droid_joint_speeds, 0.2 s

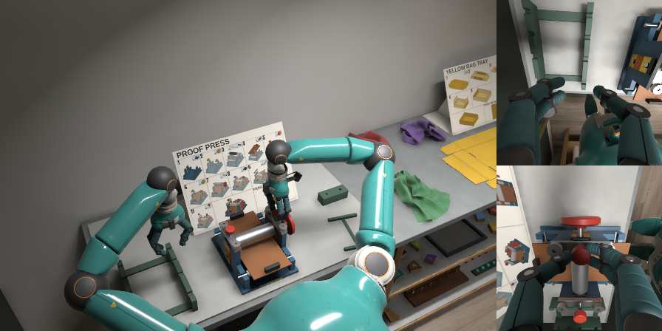R joints 143 76 -86 112 -60 95 70, 432 -179 178, 0 -1 -100, -100 7 0, 19, tips 0 -18 144, 12 18 146, -12 19 146. L joints 133 70 -67 102 -62 108 -28, 448 167 221, -1 1 -100, -12 -99 0, 42, tips 0 30 145, 12 -29 147, -12 -29 147. Torso joints 376. Base. Camera -371 443 1177, 65 -42 -63, -54 -84 0

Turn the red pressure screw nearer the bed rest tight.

[0.00, 0.00, 0.00, 0.00, 0.00, 0.00, 0.00, 0.97, 0.000, 0.000, 0.000, 0.000, 0.000, 0.000, 0.000, 0.000, -0.005, 0.00, 0.00, 0.00, 0.00, 0.00, 0.00, 0.00, 0.67, 0.000, 0.000, 0.000, 0.000, 0.000, 0.000, 0.000, 0.000, 0.000, 0.000, 0.000, 0.000, 0.00]
